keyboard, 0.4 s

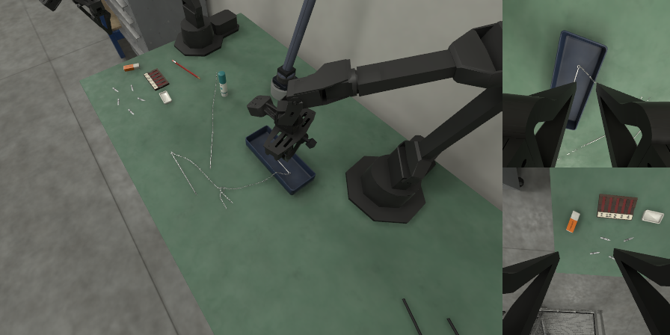R -502 469 821, 2 100 1, 69 -1 -72, 66. L 78 545 358, 2 100 -1, -63 0 -78, 24. Camera 1488, -3 86 51, 100 3 0

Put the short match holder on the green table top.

L> a10 f42 w36 e17
